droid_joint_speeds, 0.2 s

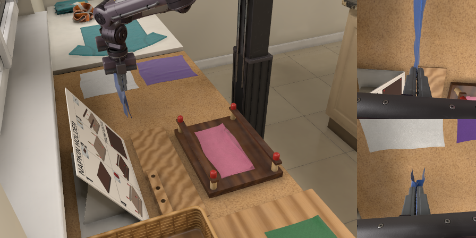R joints 12 -5 -21 86 2 -98 110, 492 -57 175, 0 1 -100, -100 1 0, 2. L joints 74 31 -100 82 -69 -11 49, 495 147 176, 1 -1 -100, -100 2 -1, 2. Torso joints 915. Base. Camera 620 1270 814, -23 -78 -58, -95 32 -5

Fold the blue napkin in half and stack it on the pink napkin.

[-0.21, 0.09, -0.12, 0.56, 0.05, -0.34, 0.06, 0.95, 0.10, 0.27, 0.10, 0.61, -0.22, -0.08, 0.33, 1.00, 0.001, 0.000, 0.000, 0.00]
